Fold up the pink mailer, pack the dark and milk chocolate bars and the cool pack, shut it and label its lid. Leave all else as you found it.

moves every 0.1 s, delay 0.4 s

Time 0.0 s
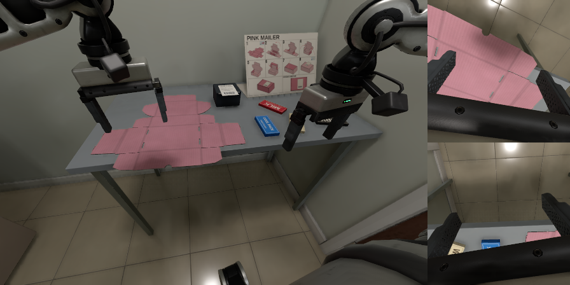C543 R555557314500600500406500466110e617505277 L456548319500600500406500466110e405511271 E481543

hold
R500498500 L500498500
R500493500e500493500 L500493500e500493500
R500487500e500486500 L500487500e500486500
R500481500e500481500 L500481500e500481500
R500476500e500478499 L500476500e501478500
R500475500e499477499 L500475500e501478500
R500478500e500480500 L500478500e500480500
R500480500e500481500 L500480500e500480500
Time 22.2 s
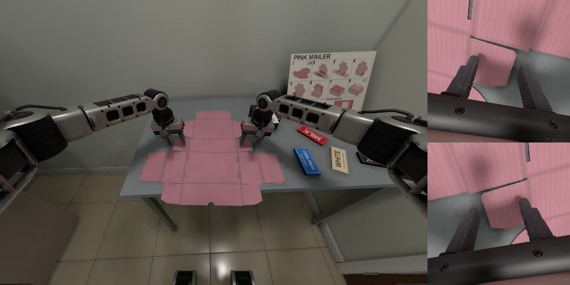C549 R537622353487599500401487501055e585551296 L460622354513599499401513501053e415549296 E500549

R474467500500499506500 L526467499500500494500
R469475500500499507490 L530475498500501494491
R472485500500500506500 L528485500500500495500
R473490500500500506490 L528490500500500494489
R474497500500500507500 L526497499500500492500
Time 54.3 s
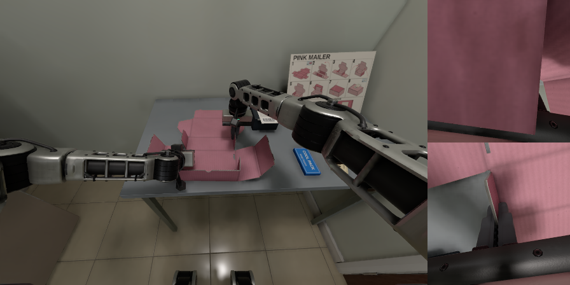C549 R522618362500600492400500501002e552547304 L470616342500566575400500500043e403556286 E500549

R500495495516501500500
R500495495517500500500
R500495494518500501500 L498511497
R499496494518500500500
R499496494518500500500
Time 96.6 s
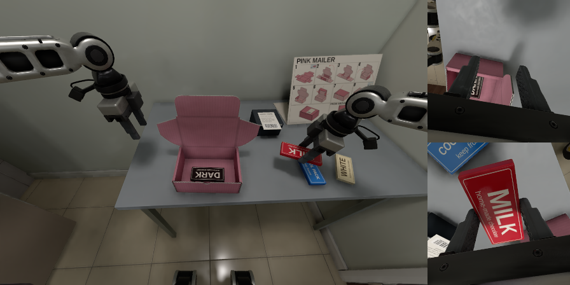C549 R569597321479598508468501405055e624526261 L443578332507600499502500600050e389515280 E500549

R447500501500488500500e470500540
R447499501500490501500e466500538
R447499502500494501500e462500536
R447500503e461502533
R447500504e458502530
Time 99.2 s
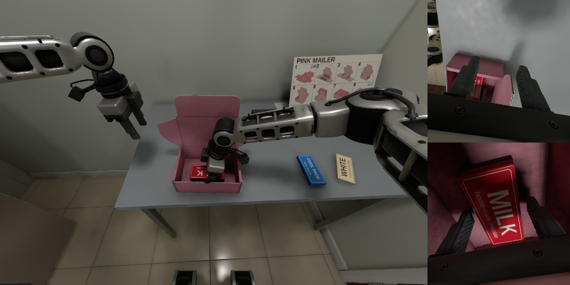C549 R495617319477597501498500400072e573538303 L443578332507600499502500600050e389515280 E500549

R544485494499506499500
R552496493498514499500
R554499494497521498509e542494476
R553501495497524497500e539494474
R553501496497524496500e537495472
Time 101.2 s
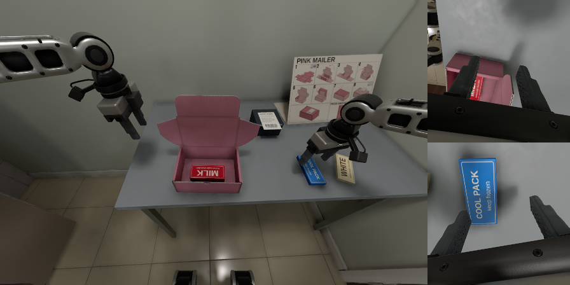C549 R589609325498600501401498485081e622527265 L443578332507600499502500600050e389515280 E500549

hold
R500503500
R499517499
R499530499
R499528499
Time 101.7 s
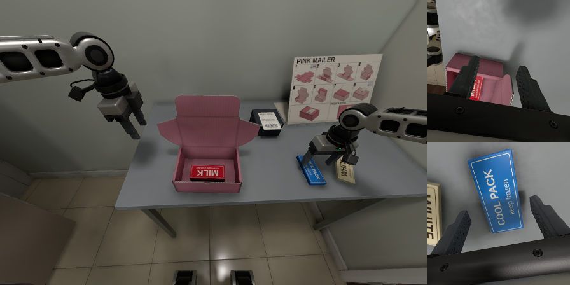C549 R593614326500600500400500498081e621529267 L443578332507600500502500600050e389515280 E500549

R500517499
R500507500
R500503500501500500497
R500503500500500500500
R500503500500500500497
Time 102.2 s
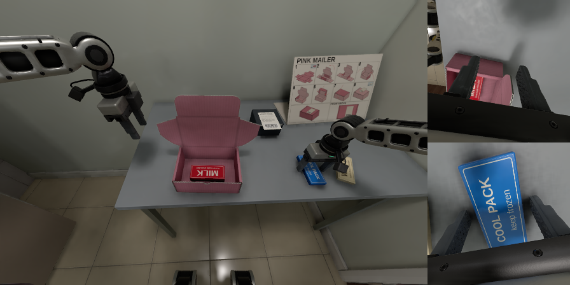C549 R593625326500600500400500498081e620533270 L443578332507600499502500600050e389515280 E500549

hold
R500503500500500500497
hold
R500503500500500500497
hold
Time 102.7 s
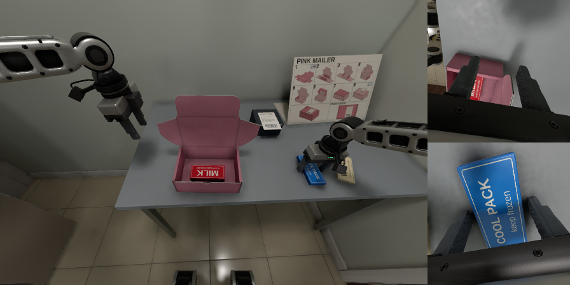C549 R593625326500600500400500498076e620533270 L443578332507600500502500600050e390515281 E500549

R500503500500500500497
hold
R500503500500500500497
hold
R500503500500500500497
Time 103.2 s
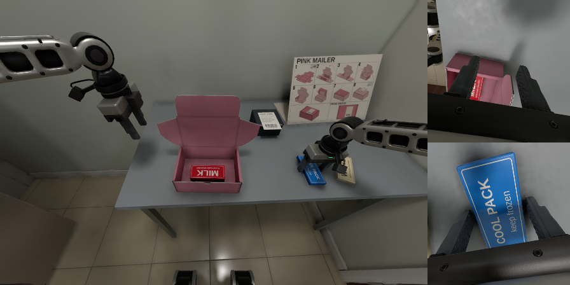C549 R593625326500600500400500498068e620533270 L443578332507600500502500600050e390515280 E500549

hold
R500503499500500500497
hold
R501503499500500500497
hold
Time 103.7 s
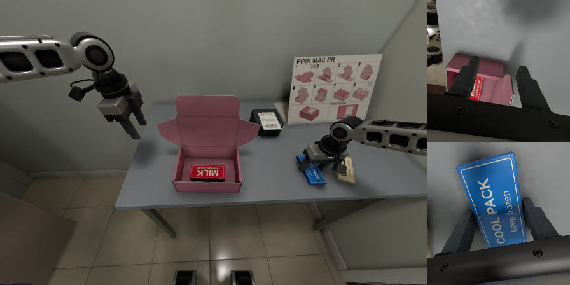C549 R593625326500600500400500498062e620533270 L443578332507600500502500600050e390515280 E500549

R501501500
R500489500
R500477500500500500497
R500479500e503491496
R500491500e501495499
Re500499500
hold
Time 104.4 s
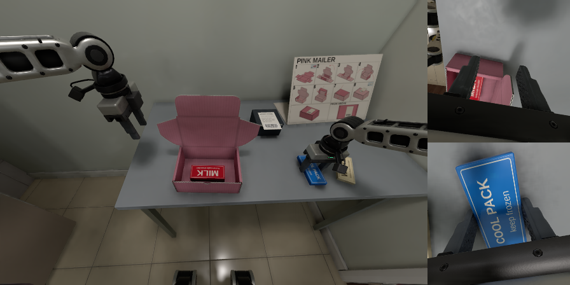C549 R593622326500600500400500498058e620531268 L443578332507600499502500600050e389515280 E500549

hold
R497478499500492500500
R492459498500483500500
R478460494500477500500
R463474489500473500500e498489504 Le500501500
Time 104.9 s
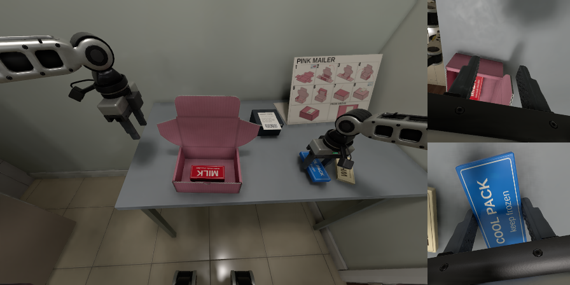C549 R593618326500600500400500498058e621531268 L443578332507600499502500600050e389515280 E500549

R455482487500472500500
R453485486499472500500
R452487487500472500500
R452490488500472500500
R450493492500472500500e479495529
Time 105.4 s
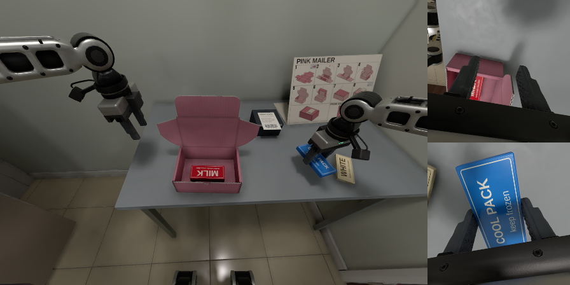C549 R581603322500600501408500461058e621525267 L443578332507600499502500600050e389515280 E500549

R450496496499472500500e474495533
R449498499499472500500e470497534
R449500501500472501500e466499533
R449501501500472501500
R449500502500473500500
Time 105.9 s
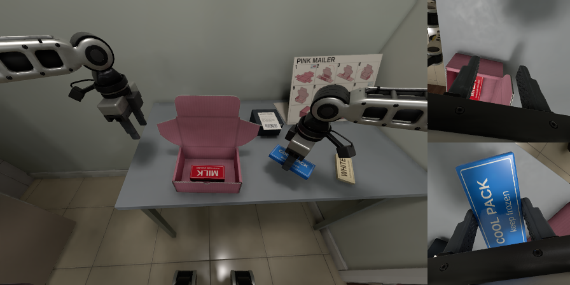C549 R555597316501600500440501420058e612522281 L443578332507600499502500600050e389515280 E500549

R449500502500478500500
R449501503500485501500
R449500505500492501500e455502520
R450501505e453501517
R449500506e454502513
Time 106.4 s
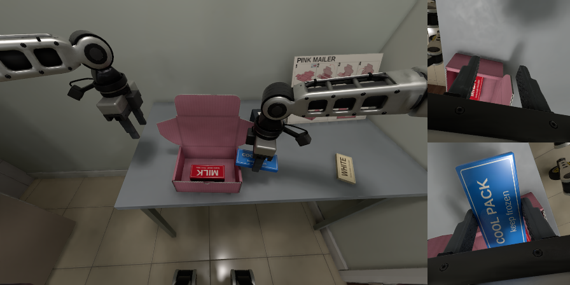C549 R527596317501600500488500401058e591522297 L443577332507600500502500600050e389515280 E500549

R453503505
R471516503
R491531501
R501538501
R501537501
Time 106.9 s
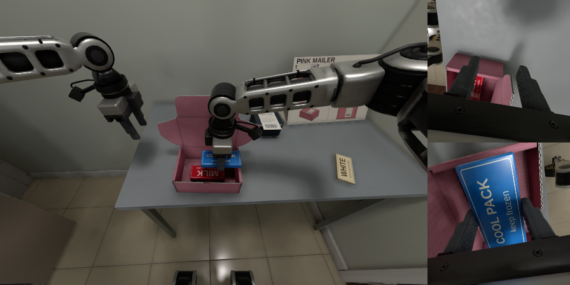C549 R500598319500600500498500400058e566525306 L443578332507600499502500600050e389515280 E500549

R500527500
R500516500
R501508500e498501500
R501504500501500500517
hold
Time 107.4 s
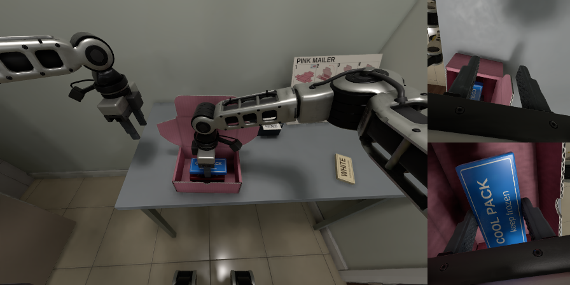C549 R495615320500600499498499400058e561536305 L443578332507600499502500600050e389515280 E500549

R500500500500500500500
R500500500
hold
hold
hold
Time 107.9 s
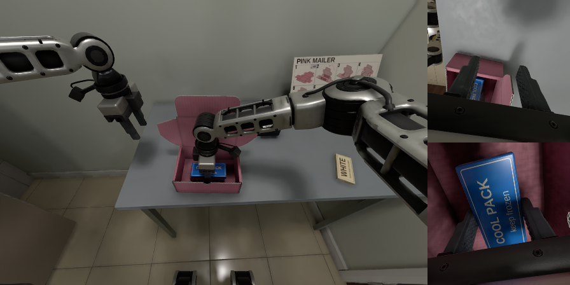C549 R495618320500600500498500400058e561536305 L443578332507600499502500600050e389515280 E500549

hold
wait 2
R500478500 L510500516
R501457500 L518500528
R508451500 L515500521
R516457498500500500475e521474498 L505500507e506500505
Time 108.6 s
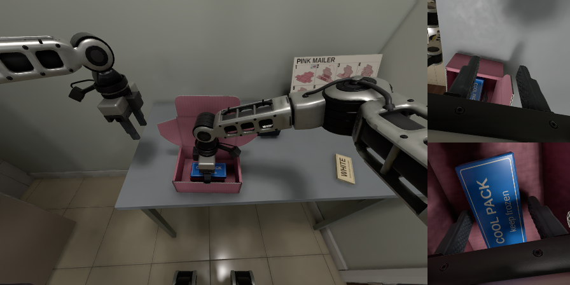C549 R495618320500600500498500400075e561536305 L443578332507600499502500600050e389515280 E500549

R530472496500500501500e534480494 L499499501501500500500e500497499
R544488494e545490489 Le499499499
R551498494499500502500e551497484 L501500500
R551499494e550497480
R550494496500500501500e548494476
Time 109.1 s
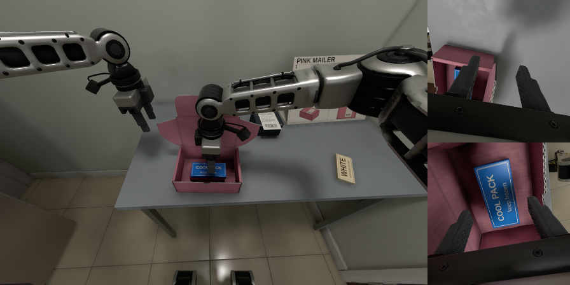C549 R502596319499600501498501400049e572524305 L448578340507600500502500600050e396514287 E500549

R548488499500500501500e545492473
R545480503499500501500
R540474509499500501500
R530473522500500501500
R519476535500500501500
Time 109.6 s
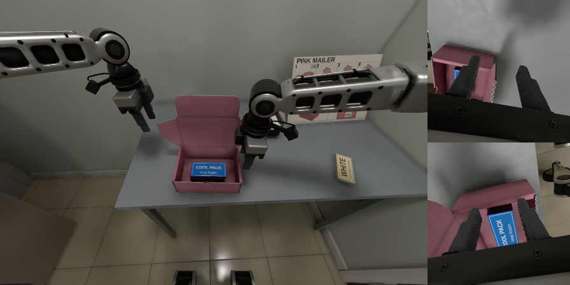C549 R529593317496600501498501400050e598521293 L448578340507600500502500600050e396515287 E500549

R507481544500500501500
R500485544e480493516
R498492528
R499497510
hold
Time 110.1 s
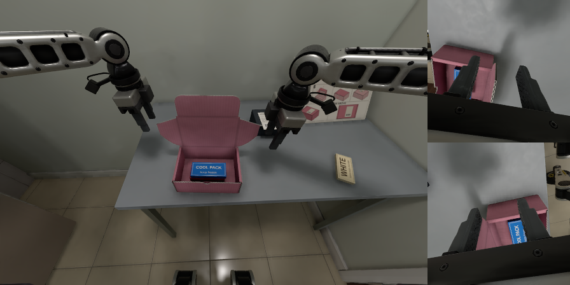C549 R543580331493600500498500400050e604517288 L448578340507600500502500600050e396515287 E500549

R500500500
hold
R500500502 L500500502 B498500500
R500500505 L500500505 B496500500
R500500508 L500500508 B492500500
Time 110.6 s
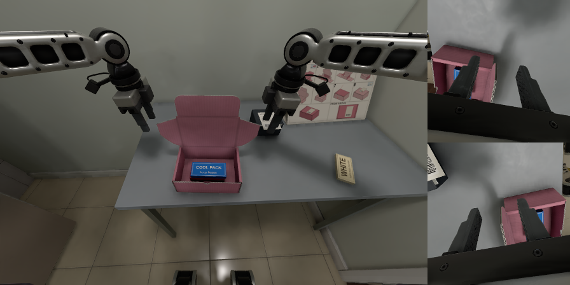C549 R543578338493600500498500400050e600516291 L448578340507600500502500600050e396515287 E500549

R500500511 L500500511 B489500500
R500500512 L500500512 B487500500
R500500513 L500499513 B487500500
R500500514 L500500514 B487500500
R500500513 L500500513 B487500500
R500500511 L500500511 B488500500
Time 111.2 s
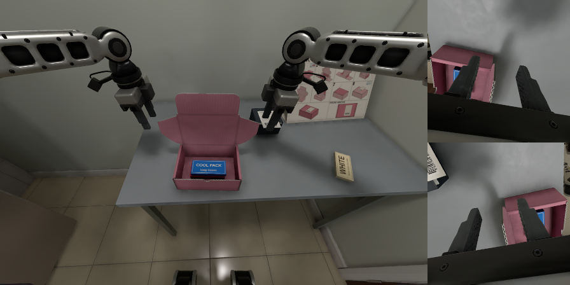C549 R543578342493600500498500400050e598517292 L448578344507600500502500600050e399515288 E500549

R500500508 L500500509 B491500500
R500500506 L500500506 B494500500
hold
R500500501 L500500501
hold
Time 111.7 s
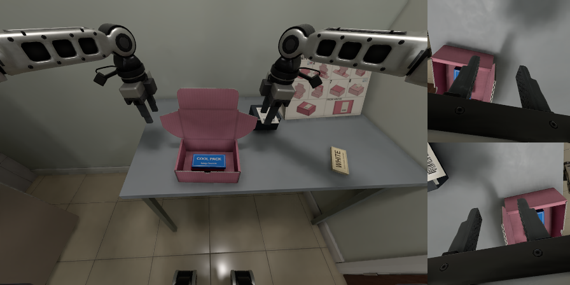C549 R542578349493600500498500400050e594517295 L448578350507600500502500600050e403516292 E500549

hold
hold
R490504500 L510504499
R480509499 L519509499
R477511499 L524511499
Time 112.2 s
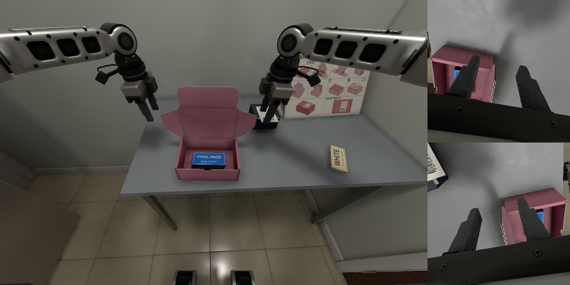C549 R543578350493600500498500400050e594517295 L448578351507600500502500600050e403516292 E500549

R479510500500500500460 L522510498500500500460
R487506500500500500460 L514505498500500500460
R495502499500500500460 L504502500500500500467
R499500500500500501486 L500500500
R499500499500501501500 L500500499500499500500
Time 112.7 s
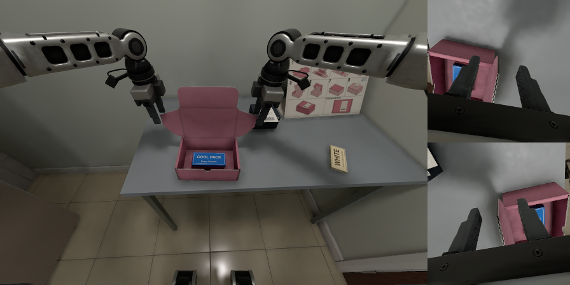C549 R535581349493600500498500400050e588519299 L456581351507600500502500600048e408518296 E500549

R499500496500509500500 L500500496500491500500
R499500492500517500500 L501500492500483500500
R497500489500524500500e506494496 L502500489500476500500e494494496
R496500488500528500500e506493496 L503500488500472500500e494493495
R494500488500530501500e504495497 L505500487499470500500e495494496
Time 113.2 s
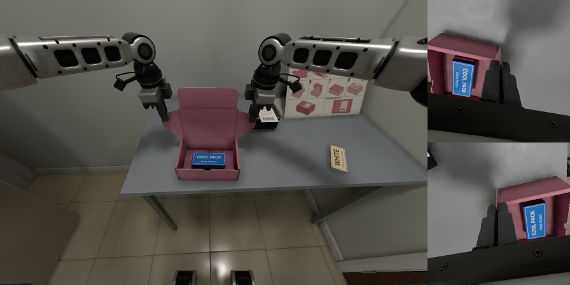C549 R533582349493600500496500400002e588520299 L458582350507600500500500600002e408518296 E500549

R493500488500531501500e502496498 L507500488499469500500e497495498
R492500489500531500500e499495500 L508500489499469500500e500495499
R490500490499531500500e497496501 L509500489499470500500e502495500
R489500491499530500500e495496502 L510500490499470500500e503495501
R489500492500530500500 L511500491500470500500e505494502
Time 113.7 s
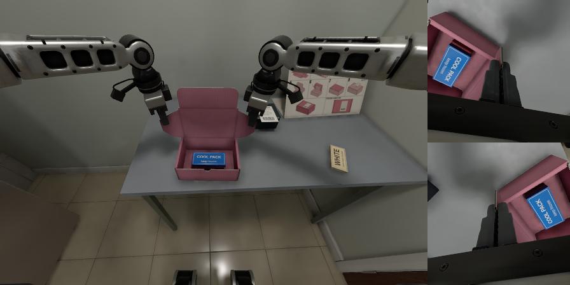C549 R531582343494600504450501413002e590517297 L459582344506600504453499588002e404515293 E500549

R488500494500530500500 L512500493500470500500
R487500495500530500500 L513500494500470499500
R487500496501529500500 L513500495500471499500
R488501496502527501500 L513501495502473499500
R490503494506522501500e493494502 L510503494506478499500
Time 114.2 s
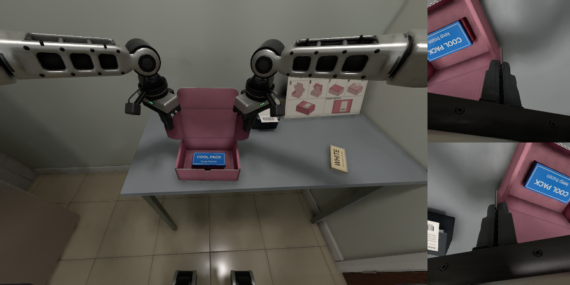C549 R525582338497600507409500459002e588515298 L465582339503600507410499544002e406512294 E500549

R493505492510516501500 L507506492510484499500
R496509488516509500500 L503509488516492499500e494494495
R499512486521503500500 L500513486520497499500
R500515485522500499500 L499515485522499499500
R500516487522500499500 L499517486522500499500
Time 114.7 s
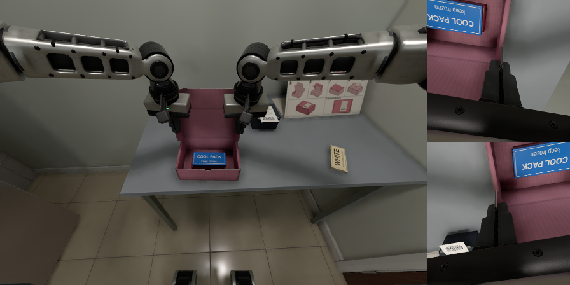C549 R519583335500599514400500500002e584513299 L470583336500599514400499503002e409511295 E500549

R500517489523501499500 L499518488523500499500
R500518490522501499500 L500519490522500499500
R500517493521501500500e481522509 L500518493520499499500
R500514495518501500500 L500515494517499499500
R499508497510500500500 L500509497510500499500e507516504
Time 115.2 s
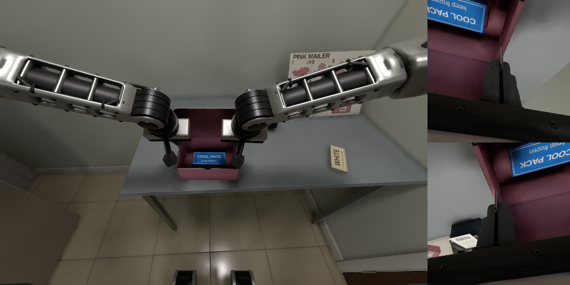C549 R519591328501586551400499504002e584516300 L471590329500586551400501499002e406515294 E500549

R500502499503500500500 Le504502502
hold
hold
R500500500501500500528 L500501500
hold
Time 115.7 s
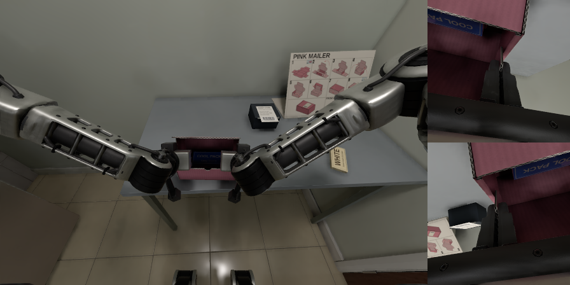C549 R519597325501567574400498504002e577524303 L471597325501567574400502499002e409524297 E500549

R499500500
hold
R500499499
R501493492
R503487485499501502510
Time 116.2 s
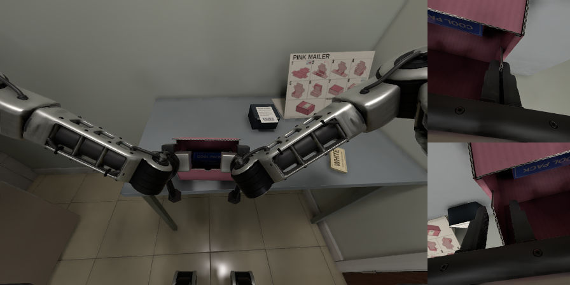C549 R519598325501567574400498504030e577524303 L471598326501567574400502499002e409525297 E500549

R504485484495501508500
R504486488490501515500
R506486492486501521500e552488474
R508486493484501525500e560489463
R510486495484501527500e562494453
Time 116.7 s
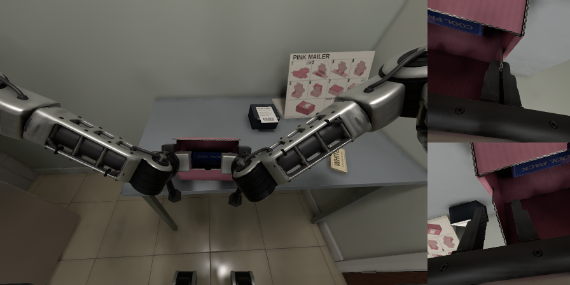C549 R519595320500568573400495505040e581523302 L471598326501567574400502499002e409525297 E500549

R511486498484501527500
R511486499483501526500
R510485500483501526500
R506485499484501525500
R503485499486501524500
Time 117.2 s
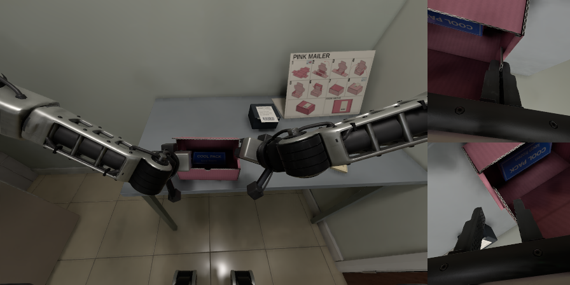C549 R524586316470579553411457513040e611518281 L471597326501567574400502499002e409524297 E500549

R499485499486501524500e512513478
R495485500485502524500e508523485
R491485499484501525500e505525490 Le499501500
R489485498483501526500
R487487499483501527500
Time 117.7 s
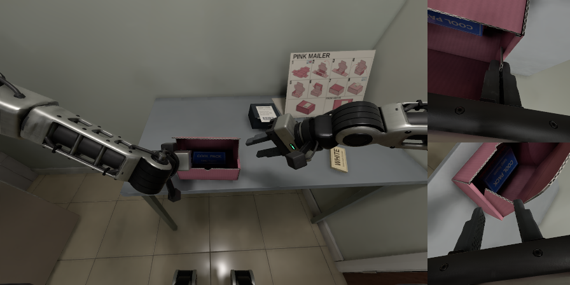C549 R527578316435569532439428532040e623520263 L471597326501567574400502499002e409524297 E500549

R484491500483501528500
R482495501485501526500
R483499501487501522500e492532505
R484501501489501517500e491535502
R483502502494501510500e491529503
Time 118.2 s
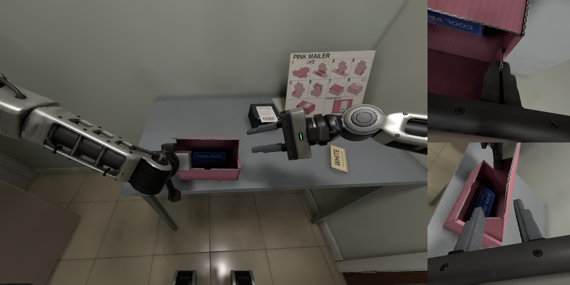C549 R522571316409539517477422558040e624534260 L471598326501567574400502499002e409525297 E500549

R484502502498500503460e491519506
R490501501
hold
hold
hold
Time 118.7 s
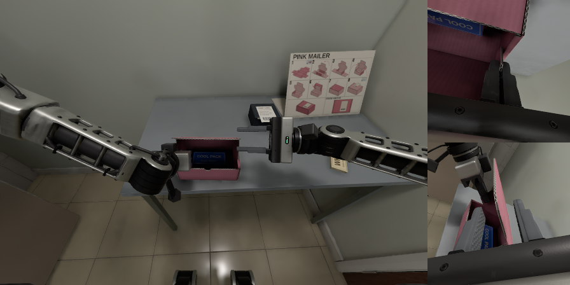C549 R513571317402512514502431572040e619549263 L471597326501567574400502499002e409525297 E500549

hold
L500501500500500499528
hold
hold
hold
L500498499
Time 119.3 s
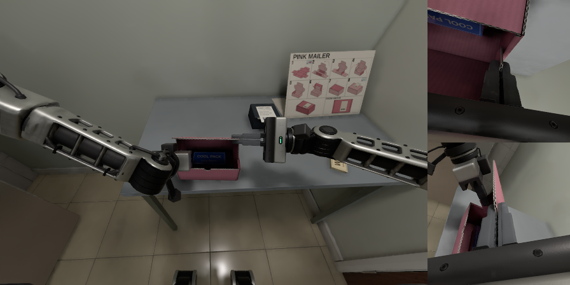C549 R512571317402512514501431572002e619549263 L471597326501567574400502499003e409525297 E500549

L499492491
L495485485
L485482484e477498486
L474484488499502502500e463497475
L466494501495512506500e449495457
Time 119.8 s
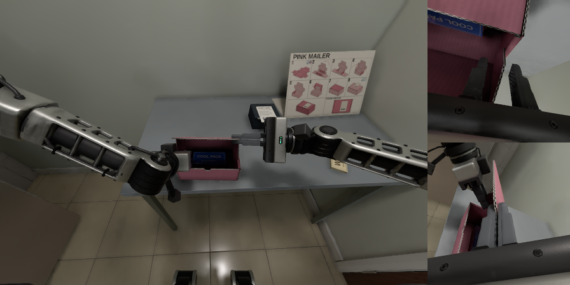C549 R512571317402512514501431572002e619549263 L471596324502567574400503499030e408525296 E500549

R500501499503500500500 L467504515491522510500e447497447
R499505496514500499500e499515490 L478510528489526512500e467497463
R499510493525500499500e497527482 L492511537489527512470e493491491
R500513492530500499500e493532478 L501510542489528512500e510488510
R500513494531500499500e490535477 L503511542489528512500e520486522
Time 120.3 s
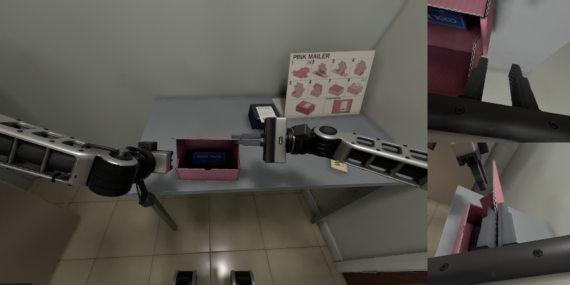C549 R512571317402512514501429571002e619550263 L457592322508573568401495516030e387523279 E500549

R500513496531500499500e486536476 L504511541489527512500e529483528
R500513497531500499500 L504511540489526512500e535487531
R499513498530500499500 L505511540490525512500e538497531
R499513500530500499500 L508512538490525512500e540510530
R499513501531500499500 L520514527489526512500
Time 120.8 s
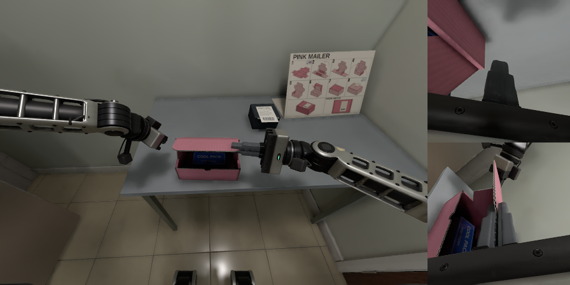C549 R512577313402504518501404526002e615566251 L456598344518588544424484564000e393516284 E500549

R500514502531500499500 L531516515489527512500
R500513503531500499500 L538517506489527512500
R500512505532501499500 L540517500489526512500
R500511507532501499500 L541516496491522510500
R500510507530501499500e481512503 L541515494494516507500e552516506
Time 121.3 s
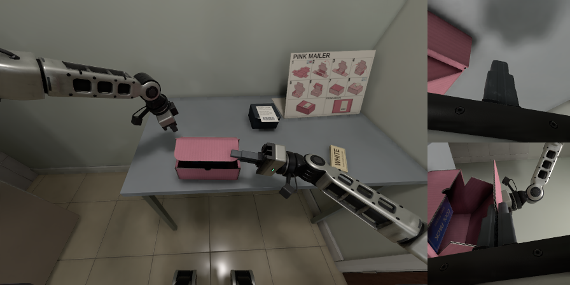C549 R512585313402494517500406465002e606579244 L467605360511598514472489595000e416521300 E500549

R499507505520500499500 L539514490497509504500e542512502
L537513487e529509499
L523508491e515505499
L508503497
hold
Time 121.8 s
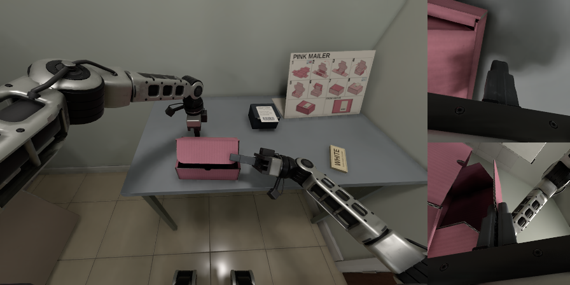C549 R512590316402487513499431428002e596587244 L487613358500600499502501600000e445532306 E500549

hold
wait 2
R500496498487500500500
R500492496473500500500
R500489495467500500500
R501489496467500500514
